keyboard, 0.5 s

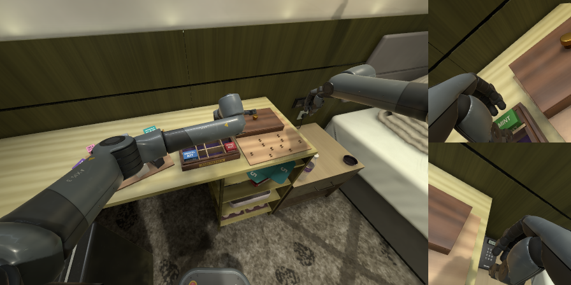R 431 419 591, -1 100 -1, 2 1 100, 13, tips 17 32 124, 25 62 125, 6 62 124, -13 40 66. L 44 488 548, -1 100 1, 25 1 -97, 32, tips 16 -21 123, 26 -69 125, 6 -69 125, -13 -42 58. Base. Camera 560, 0 73 69, 100 0 0

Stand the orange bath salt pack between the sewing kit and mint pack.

R> a1 x1 L> a84 r38 s14 k1 q2 z49 thumb 0 19 0 index 1 -21 0 middle 0 -20 -1 ring 0 1 6
